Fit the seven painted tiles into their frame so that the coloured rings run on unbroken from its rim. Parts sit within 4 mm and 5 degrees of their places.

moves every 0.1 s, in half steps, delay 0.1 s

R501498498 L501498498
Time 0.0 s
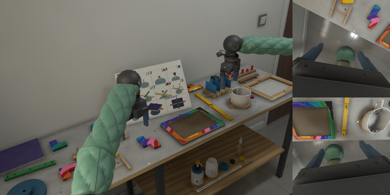C530 R597668559500600500574500568110e722631551 L478660457500600500573500568110e463624332

B502500500
B507501500
R500496497 L500498497 B513502500
B520504500
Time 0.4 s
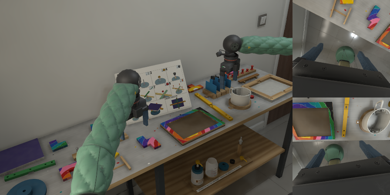C530 R595668561500600500574500568110e720631553 L476659458500600500573500568110e461624334

B526505500
B531506500
B534506500
B537506500
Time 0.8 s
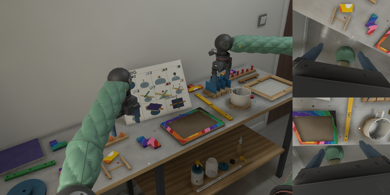C530 R585668568500600500574500568110e710631560 L466660466500600500573500568110e451624341

B537506500
B537507500
B535507500
B531506500
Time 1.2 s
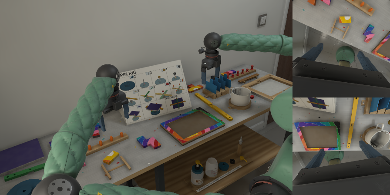C530 R573668577500600500574500568110e698631569 L454660475500600500573500568110e439624350

B528505500
B522503500
B516502500
B509501500
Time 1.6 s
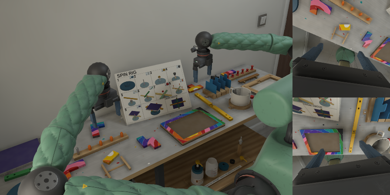C530 R565668583500600500574500568110e691631575 L446660480500600500573500568110e432624356

hold
hold
hold
hold
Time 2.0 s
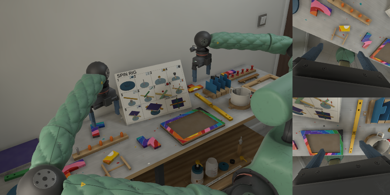C530 R565667583500600500574500568110e690631576 L446659481500600500573500568110e431624357

hold
L485510497500490500485
L468524489500480500500
L439548482500462500500
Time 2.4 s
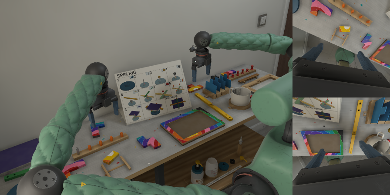C530 R565668584500600500574500568110e690631576 L443662480500600500569500573095e431625356

L417568479500446500500e490534483
L397584474500434500500e490538480
L394586475502432501500e490538483
L390588474502430501500e489540487
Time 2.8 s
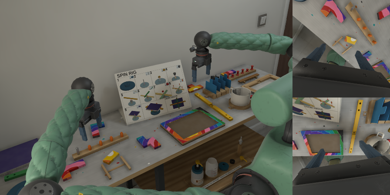C530 R565668583500600500574500568110e690631576 L424678476501600500533500595095e429632350

L394586475500432500500e489538495
L394586475500430500500e489536502
L401582477500432503500e490532503
L411576479500432503500e490530510
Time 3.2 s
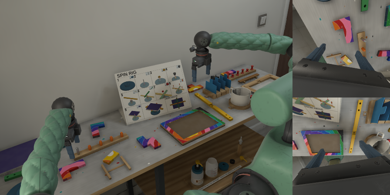C530 R565668583500600500574500568110e690631576 L402696471501600500485500599095e427639347

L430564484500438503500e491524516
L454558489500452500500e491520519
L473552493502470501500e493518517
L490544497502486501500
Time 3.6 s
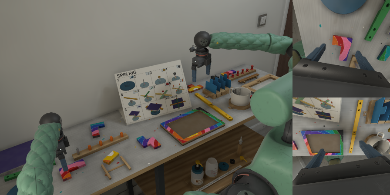C530 R565668583500600500574500568110e690631576 L391709469501600500452500588095e426644347

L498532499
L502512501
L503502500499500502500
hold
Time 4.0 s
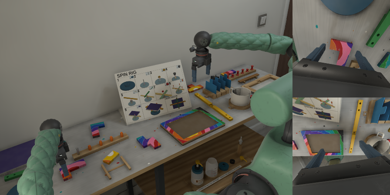C530 R565668583500600500574500568110e690631576 L390714469500600500450500586095e426645347

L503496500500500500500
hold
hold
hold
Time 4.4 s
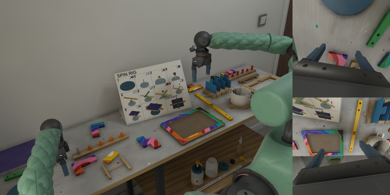C530 R565668583500600500574500568110e690631576 L390714469500600500450500586095e426645348

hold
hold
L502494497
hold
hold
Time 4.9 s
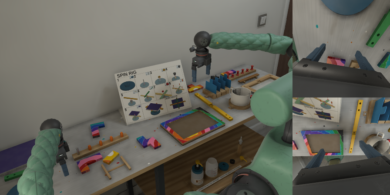C530 R565668583500600500574500568110e690631576 L391714469500600500450500586095e426645347

L503496500
hold
L503494500
L501476498
L503458500500500500460
L509454501500494500500
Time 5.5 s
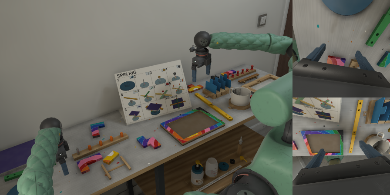C530 R565668583500600500574500568110e690631576 L391710469500600500450500586092e426644347

L519464504500486500500
L531478508500462500500e500486517
L542490511500436500500e500482520
L548498513500414500500e500484520
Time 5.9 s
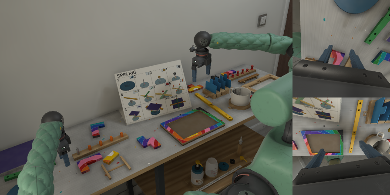C530 R565668583500600500574500568110e690631576 L396705470500600500430500571055e427641347

L551496512500402500500e500486520
L549496511500396500500e500486520
L546498511500396500500e500484520
L542500511500396500500e499488522
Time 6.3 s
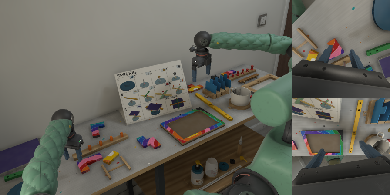C530 R565668583500600500574500568110e690631576 L406705473500600500400500508055e428638348

L536504509500400500500e499488522
L525518503500422500500e497496520
L516530502500446500500e496502519
L507534500500472500500e494510518
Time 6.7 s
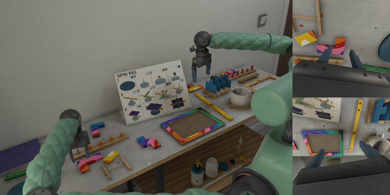C530 R565668583500600500574500568110e690631576 L411709475500600500411500454055e428636350

L503530500e494510518
L501516498
hold
hold
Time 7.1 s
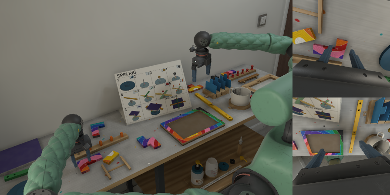C530 R565668583500600500574500568110e690631576 L411713475500600500413500450055e427637350

hold
L501498498
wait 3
L503512500
L503530500
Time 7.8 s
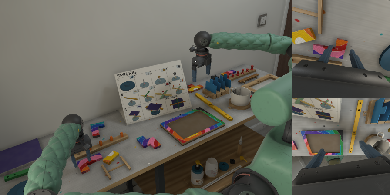C530 R565668583500600500574500568110e690631576 L411714475500600500413500450055e427638351

L503538500
L501532498
L501518498
hold
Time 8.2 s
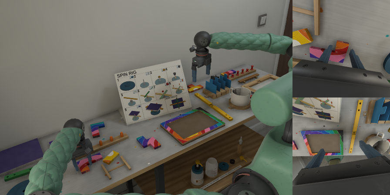C530 R565668583500600500574500568110e690631576 L411721475500600500413500450055e426641351

hold
L501496498500500500474
hold
hold
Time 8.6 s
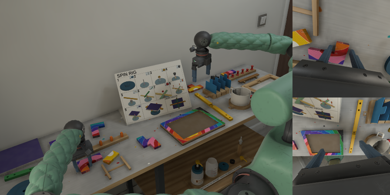C530 R565668583500600500574500568110e690631576 L411721475500600500413500450041e426641351

hold
L503496500500500500490
L503496500500500500490
L501496498500500500490
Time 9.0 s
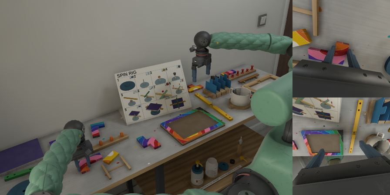C530 R565668583500600500574500568110e690631576 L411721475500600500413500450038e426640352

hold
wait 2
L501476498
L504452501e503482510
L514422508e506470512
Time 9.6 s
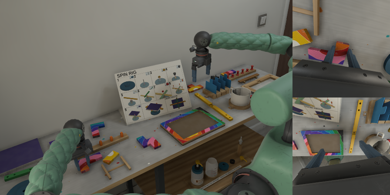C530 R565668583500600500574500568110e690631576 L411717475500600500413500450038e427639351

L533408516e507464520
L566422536e505464541
L595454552e502466561
L615480567e501468580
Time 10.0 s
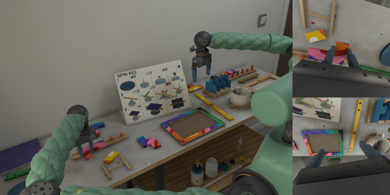C530 R565668583500600500574500568110e690631576 L423703482500600500413500450038e428631356

L622492570e502472588
L625498569e505472595
R502496497 L624498568e508474598
L627496571e512474605
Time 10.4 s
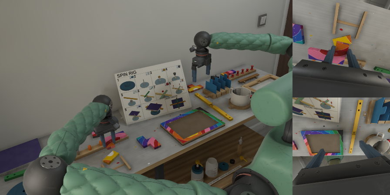C530 R565668583500600500574500568110e690631576 L448703497500600499413499450038e430624373

L622496570e515476608
L624498571e521476614
L622496570e525478612
L622498567e531482614
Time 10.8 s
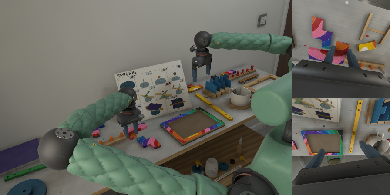C530 R565668584500600500574500568110e690631576 L473703511500600499413499450038e434618394

L624496568e535484618
L624496568501498498500e541486620
L624496568e547490621
L618498566e552492615
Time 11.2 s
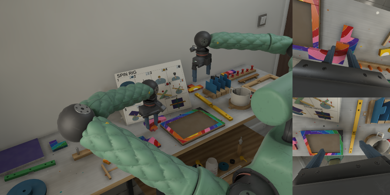C530 R565668584500600500574500568110e690631576 L499702526500600499414500449038e443613417

L616498565
L600502556
L581508545
L554526527
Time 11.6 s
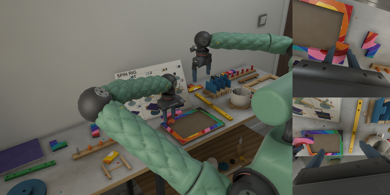C530 R565668584500600500574500568110e690631576 L520704538500600499414500449038e453612436

L533540516
L515546506
L504540501
L500522497
